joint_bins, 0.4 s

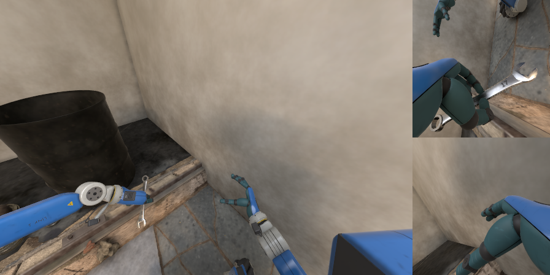R joints -26 18 -12 123 -11 -1 97, 468 -169 374, 67 73 -14, 74 -62 26, 96, tips 15 -12 123, 21 106 124, 4 106 125. L joints 40 71 -62 106 -80 33 102, 523 200 292, 42 -4 -91, 9 100 -1, 6, tips 17 -30 106, 18 -58 109, 6 -45 63. Torso joints 76. Base. Head -10 35. Camera 139 -13 883, 81 -15 -58, -17 -98 0

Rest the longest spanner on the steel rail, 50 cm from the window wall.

128 128 128 128 128 128 128 255 128 128 128 128 128 128 128 128 128 128 128 128 128 128 128 128 0 128 128 128 128 128 128 128 128 128 128 141 135 126 128 128
